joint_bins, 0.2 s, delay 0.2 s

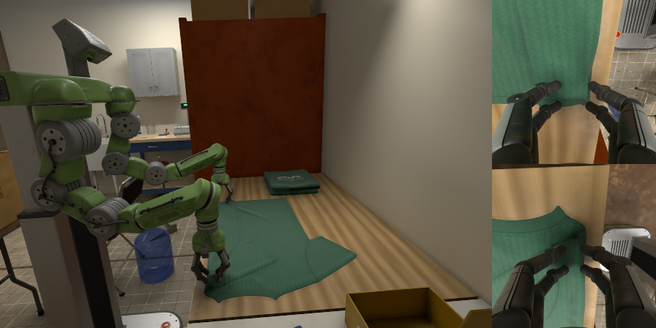R joints 12 -26 74 63 123 143 -68, 446 -274 32, 0 0 -100, -100 1 0, 20, tips 19 -18 146, 18 17 147, -18 17 147, -18 -17 146. L joints 16 -22 74 57 54 -139 36, 458 308 28, 0 0 -100, -100 1 0, 40, tips 18 29 146, 18 -27 146, -18 -27 146, -18 27 146. Torso joints 662. Base. Camera 528 -935 533, 5 97 -25, 100 -6 -5

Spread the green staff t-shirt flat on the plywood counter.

128 130 124 129 130 125 131 28 128 130 128 128 128 128 128 128 128 128 128 128 127 130 126 127 127 130 127 76 128 127 128 128 131 128 128 132 128 128 124 128 128 128 128 128
